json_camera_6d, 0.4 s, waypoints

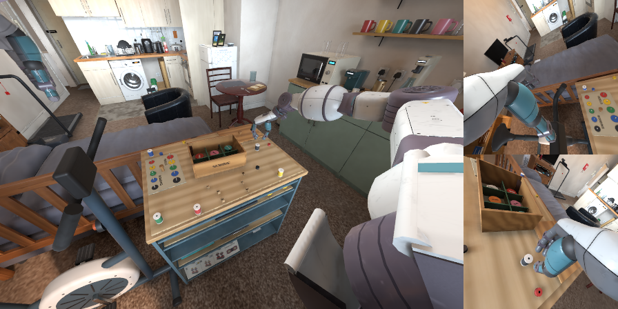R 173 -111 944, 0 77 64, -92 -25 29, 24, tips 21 36 154, 34 80 155, 9 80 155. L -491 -178 413, 0 76 65, 73 44 -52, 119, tips 22 14 152, 30 -130 154, 6 -130 154. Camera 622, 0 -77 -64
{"right": {"position": [0.173, -0.111, 0.944], "rotation": [-0.386, 0.592, -0.708, -0.923, -0.248, 0.295], "gripper": 0.024, "thumb": [0.021, 0.036, 0.154], "index": [0.034, 0.080, 0.155], "middle": [0.009, 0.080, 0.155]}, "left": {"position": [-0.491, -0.178, 0.413], "rotation": [0.682, -0.471, 0.559, 0.731, 0.443, -0.519], "gripper": 0.119, "thumb": [0.022, 0.014, 0.152], "index": [0.030, -0.130, 0.154], "middle": [0.006, -0.130, 0.154]}}

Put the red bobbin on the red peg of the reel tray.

{"right": {"position": [0.257, -0.106, 0.991], "rotation": [-0.426, 0.586, -0.689, -0.905, -0.271, 0.328], "gripper": 0.024, "thumb": [0.022, 0.036, 0.154], "index": [0.034, 0.080, 0.155], "middle": [0.009, 0.080, 0.155]}, "left": {"position": [-0.491, -0.178, 0.414], "rotation": [0.682, -0.471, 0.560, 0.731, 0.442, -0.519], "gripper": 0.119, "thumb": [0.022, 0.014, 0.152], "index": [0.030, -0.130, 0.154], "middle": [0.006, -0.130, 0.154]}}
